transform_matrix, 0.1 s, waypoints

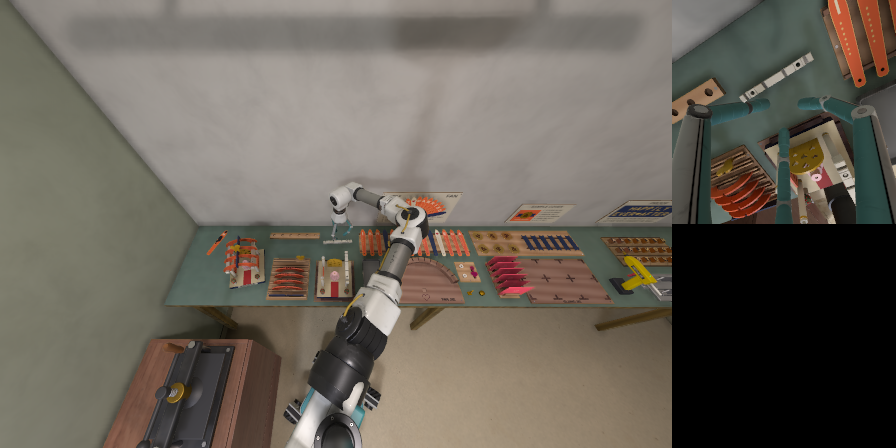R 355 -672 133, 0 1 -100, -89 46 1, 42, tips 0 -27 200, 24 13 199, -24 14 199. Base. Head -59 53. Camera 17 -78 1150, 31 -51 -80, -86 -51 0
matrix: -0.462 -0.887 -0.001 0.355 -0.887 0.462 0.009 -0.672 -0.007 0.005 -1.000 0.133; gripper: 0.042; thumb: 0.000 -0.027 0.200; index: 0.024 0.013 0.199; middle: -0.024 0.014 0.199
base: 0.000 0.000 0.000
head: -1.035 0.926

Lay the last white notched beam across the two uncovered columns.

matrix: -0.631 -0.775 0.003 0.369 -0.775 0.631 0.003 -0.686 -0.004 0.000 -1.000 0.097; gripper: 0.041; index: 0.023 0.013 0.199
base: 0.001 0.000 0.001
head: -1.019 0.925
